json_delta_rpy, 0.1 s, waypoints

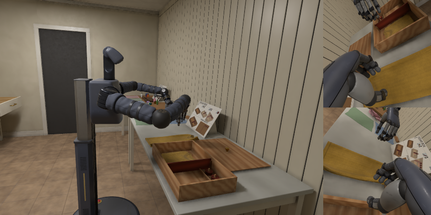R 518 -27 230, 0 13 -99, 13 98 13, 40, tips 15 19 124, 21 74 125, 4 75 125, -13 75 121, -27 77 109. L 507 264 207, 3 -12 -99, -36 93 -12, 41, tips 15 -19 124, 21 -74 125, 4 -75 125, -13 -75 122, -28 -77 109. Base. Camera 211 -1288 605, 14 97 -21, 99 -14 4

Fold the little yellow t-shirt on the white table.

{"right": {"position": {"x": 15.4, "y": 51.3, "z": -46.5}, "rotation": {"roll": 0.8, "pitch": -0.8, "yaw": 2.5}, "thumb": {"thumb_x": 0.0, "thumb_y": -0.3, "thumb_z": -0.3}, "index": {"index_x": 0.0, "index_y": -0.1, "index_z": 0.0}, "middle": {"middle_x": 0.0, "middle_y": 0.6, "middle_z": -0.1}, "little": {"little_x": 0.1, "little_y": 0.1, "little_z": 0.0}}, "left": {"position": {"x": 0.2, "y": 7.4, "z": -44.6}, "rotation": {"roll": -0.8, "pitch": -0.5, "yaw": -2.2}, "thumb": {"thumb_x": 0.1, "thumb_y": 0.4, "thumb_z": 0.1}, "index": {"index_x": 0.2, "index_y": -0.4, "index_z": -0.1}, "middle": {"middle_x": 0.1, "middle_y": 0.3, "middle_z": -0.2}, "ring": {"ring_x": 0.0, "ring_y": -0.1, "ring_z": 0.0}, "little": {"little_x": -0.4, "little_y": 0.9, "little_z": 0.5}}}
